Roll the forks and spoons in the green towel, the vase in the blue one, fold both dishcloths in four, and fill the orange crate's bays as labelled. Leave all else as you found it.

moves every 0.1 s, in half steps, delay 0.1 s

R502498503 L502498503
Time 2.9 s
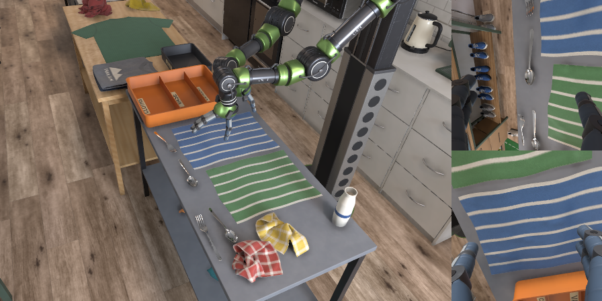C540 R528727570500600500405500469126t500425646i512574647m488574647e569648626 L500721524455588485583548527126t500575645i512426647m488426647e593658555

E490497
E464490
E431480
E404472
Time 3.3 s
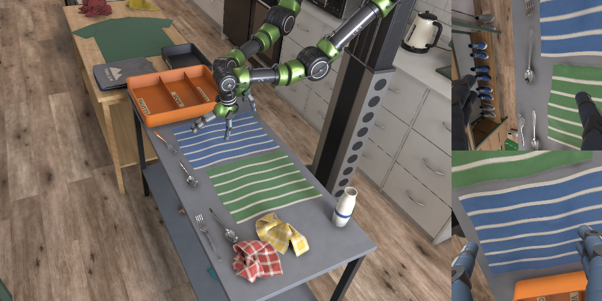C540 R528727570500600500405500469126t500425646i512574647m488574647e568647626 L500721524455588485583548527126t500575645i512426647m488426647e593658555

E394469
E405472
E434481
hold
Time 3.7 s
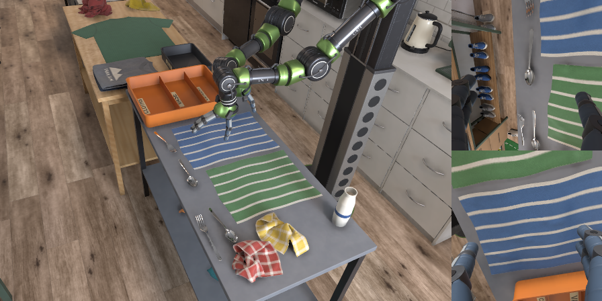C540 R528727570500600500405500469126t500425646i512574647m488574647e568647626 L500721524455588485583548527126t500575645i512426647m488426647e593658555

hold
hold
hold
hold
hold
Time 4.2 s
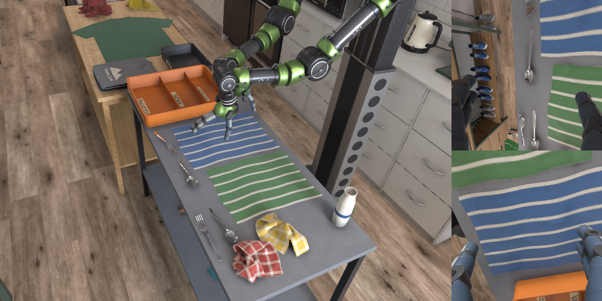C540 R528727570500600500405500469126t500425646i512574647m488574647e568647626 L500721524455588485583548527126t500575645i512426647m488426647e593658555

R492498504495498503500t500501500i500499500m500499500 L500496500499504502500t500498500i500502500m500502500
R482500504489494503500t500510500i500490500m500490500 L496496499499510504500t500490500i500510500m500510500
R467500504481488506500t500512500i500488500m500488500 L493496496500518506500t500488500i500512500m500512500
R456502504477484507500t500511499i500489499m500489499 L489496494499524508500t500489500i500511500m500511500
R448502506473482510500t500510499i500490499m500490499 L489494494499528510500t500489500i500511500m500511500
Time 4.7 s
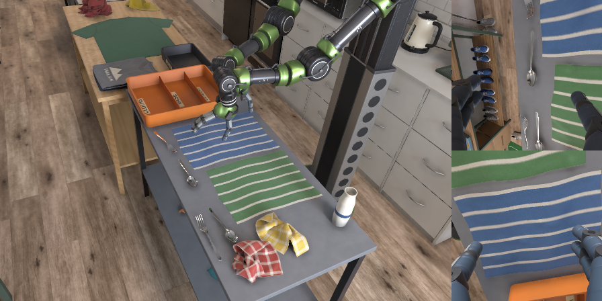C540 R525727570499600494406497466115t500433646i512565647m488565647e568648627 L499721524452587488584549523115t500567646i512435647m488435647e593658555

R445500507473482510500t500511500i500489500m500489500 L489492494498528512500t500489500i500511500m500511500
R446498510475480511500t500512500i500488500m500488500 L492494493497528509500t500489500i500511500m500511500
R448496510475480513500t500512500i500488500m500488500 L492494493497528509500t500489500i500511500m500511500
R450496511477480513500t500512500i500488500m500488500 L494494494497530509500t500489500i500511500m500511500
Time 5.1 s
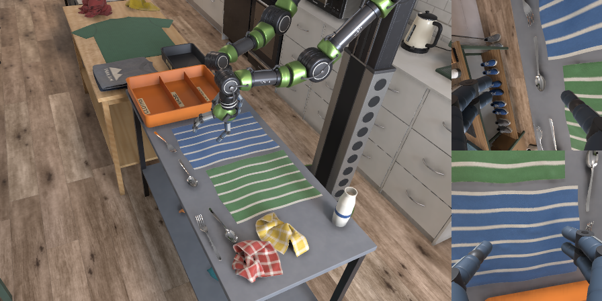C540 R515727570495597478411485457089t500446646i512552647m488552647e565649631 L496720523445584496583555508089t500554646i512448647m488448647e594659553

R452496511477478513500t500512500i500488500m500488500 L495494496497530509500t500489500i500511500m500511500
R451492513479478514500t500501500i500499500m500499500 L497494497495530509500t500489500i500511500m500511500
R455492515480476516500t500510499i500493499m500493499 L497494497496530507500t500496500i500503500m500503500
R456492517480476516500t500503500i500497500m500497500 L497494497494530506500t500485497i500512498m500512498
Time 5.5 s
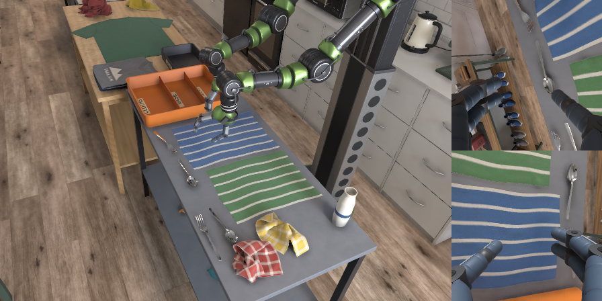C540 R505727571491593464419472448064t500459646i512540647m488540647e563650635 L495719521441581505580559492063t500540646i512461647m488461647e594659552

R458492518482476517500t500505500i500495500m500495500 L497494497494530506500t500496499i500503499m500503499
R460492518482476515500t500507499i500494500m500494500 L498496499494530506500t500484497i500513498m500513498
R462490519484474516500t500520496i500485498m500485498 L500496500494530506500t500504501i500498501m500498501
R464490520486472516500t500505500i500496500m500496500 L499496502494530506500
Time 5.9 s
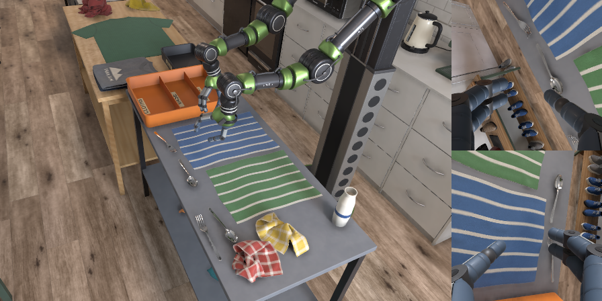C540 R497726574488587452431458441054t500464645i512535646m488535646e561651639 L494719521440579513575562475045t500530644i512468646m488468646e595659551

R468490521485472518500t500494501i500503500m500503500 L501496503494532506500
R470490520487472519500i500507501m500507501 L501496503492532506500
R472490522488472517500 L503496503492532506500
R474488521490470518500 L503496505490532505500
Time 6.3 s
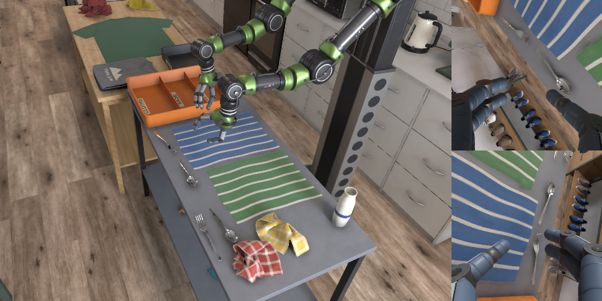C540 R491724577489581442447446435049t500467645i512532646m488532646e560652643 L493718521440577522566563459052t500535645i512466647m488466647e595659550

R475490523490470518500 L503496505490532505500
R478492522492470518500 L504498506490532505500
R480492523494470519500 L504498508491532503500
R482492523494468519500 L506500508491534503500
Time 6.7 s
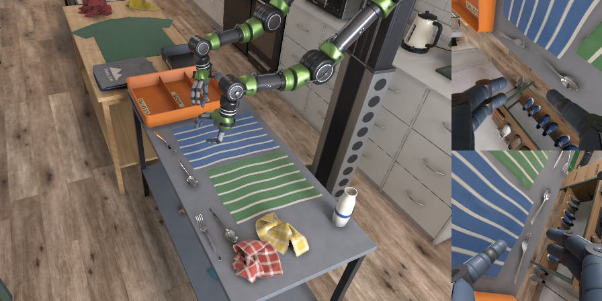C540 R486723580492576436466437430053t500465645i512534646m488534646e559653646 L493718522443577529554562443052t500535645i512466647m488466647e596659550

R485492525496468520500 L503498509489534503500
R488494523496466520500 L505500510489534503500
R488494523497466520500 L505500510489534503500
R490496524500466519500 L505500510489534503500
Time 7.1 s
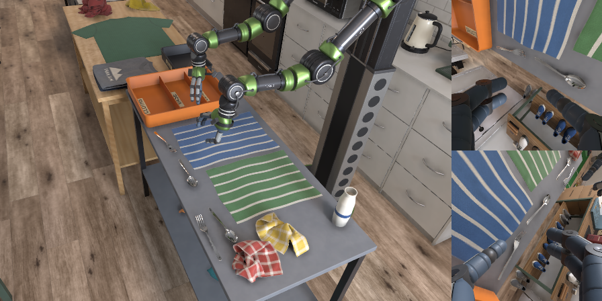C540 R482722584497573432488432427053t500465645i512534646m488534646e558654649 L494719523449578536540559429052t500535645i512466647m488466647e595659550

R491496522500466519500 L506500513487534502500
R492496523502466520500 L504500512487534502500
R492496523502464520500 L506502513487534502500
R494498523504464520500 L504502514487534502500
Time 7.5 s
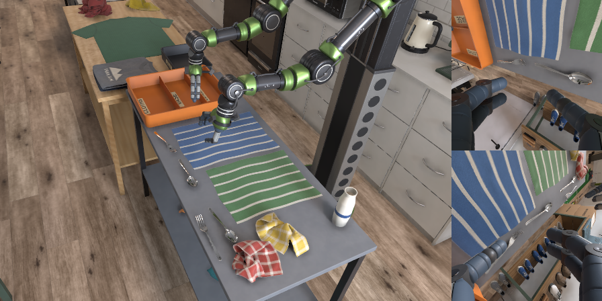C540 R480721587503573432512432427053t500465645i512534646m488534646e558655650 L495719525456580540523553418052t500535645i512466647m488466647e596659551

R496500524504464518500 L506502515485536499500
R499500523504464518500 L504502514485536499500
R497500522506462519500 L504502514485536499500
R496500524508462520500 L503502516485536501500
